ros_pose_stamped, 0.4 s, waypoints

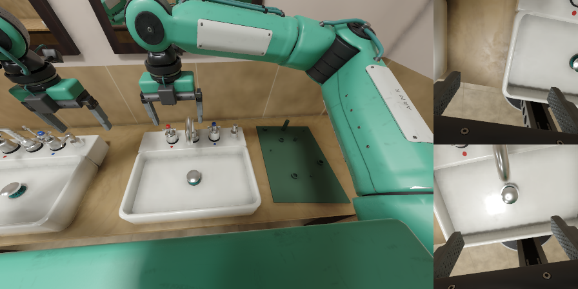R 447 78 359, 1 0 -100, 0 -100 0, 110. L 446 333 351, 0 0 -100, 0 -100 0, 110. Base. Camera 132 -4 624, 63 -5 -77, -8 -100 0
right_pose: {position: {x: 0.4475, y: 0.0785, z: 0.3590}, orientation: {x: -1.000, y: -0.002, z: -0.004, w: 0.002}}
right_gripper: {position: 0.1098}
left_pose: {position: {x: 0.4462, y: 0.3333, z: 0.3511}, orientation: {x: -1.000, y: 0.000, z: 0.001, w: 0.002}}
left_gripper: {position: 0.1100}
base: {forward: 0.0000, left: 0.0000, turn_left: 0.000}

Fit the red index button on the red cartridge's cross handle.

right_pose: {position: {x: 0.4374, y: 0.0729, z: 0.3544}, orientation: {x: -1.000, y: -0.001, z: 0.001, w: 0.001}}
left_pose: {position: {x: 0.4463, y: 0.3336, z: 0.3505}, orientation: {x: -1.000, y: 0.000, z: 0.001, w: 0.003}}
base: {forward: 0.0001, left: 0.0001, turn_left: 0.000}
